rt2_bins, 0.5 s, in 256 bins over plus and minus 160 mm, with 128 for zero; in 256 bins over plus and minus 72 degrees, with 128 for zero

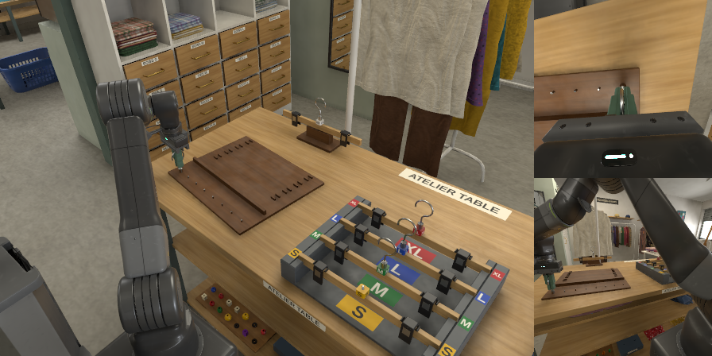R 495 452 47, 0 0 -100, 17 99 0, 4. Base. Camera -177 -564 834, 59 54 -59, 65 -76 -5

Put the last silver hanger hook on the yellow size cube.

0 127 121 142 128 128 127 255 128 128 128
